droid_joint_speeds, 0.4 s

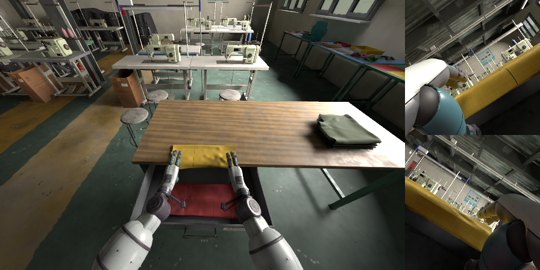R joints 3 17 -16 114 -48 -22 60, 598 -160 763, 69 3 -72, 72 2 70, 92, tips 18 43 152, 32 151 143, 6 158 149. L joints 8 26 -25 113 -56 -28 75, 608 149 764, 70 -5 -71, -71 5 -71, 92, tips 18 -42 153, 33 -153 142, 6 -158 148. Torso joints 500. Base. Head 0 45. Camera 183 0 1471, 71 0 -71, 0 -100 0

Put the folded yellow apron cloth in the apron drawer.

[0.10, 0.04, -0.05, -0.06, 0.02, -0.05, 0.03, 0.22, 0.000, 0.000, 0.000, 0.000, 0.000, 0.000, 0.000, 0.000, 0.000, 0.10, 0.00, -0.03, -0.07, 0.06, -0.01, -0.02, 0.22, 0.000, 0.000, 0.000, 0.000, 0.000, 0.000, 0.000, 0.000, 0.000, 0.001, 0.000, 0.000, 0.000, 0.00, 0.00]
